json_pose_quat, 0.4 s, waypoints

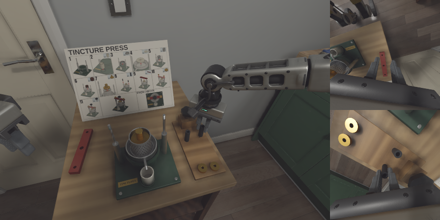R 460 -255 870, 0 0 -100, 70 71 0, 17. L 399 234 1017, 0 0 -100, 50 87 0, 30. Base. Camera 120 -22 1317, 71 -19 -68, -26 -97 0
{"right": {"position": [0.460, -0.255, 0.870], "rotation": [0.001, 0.380, 0.925, 0.000], "gripper": 0.017}, "left": {"position": [0.399, 0.234, 1.017], "rotation": [0.001, -0.259, -0.966, 0.001], "gripper": 0.030}, "base": [0.000, 0.000, 0.000]}

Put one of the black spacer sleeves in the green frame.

{"right": {"position": [0.458, -0.241, 1.012], "gripper": 0.009}, "left": {"rotation": [0.000, -0.259, -0.966, 0.002]}}
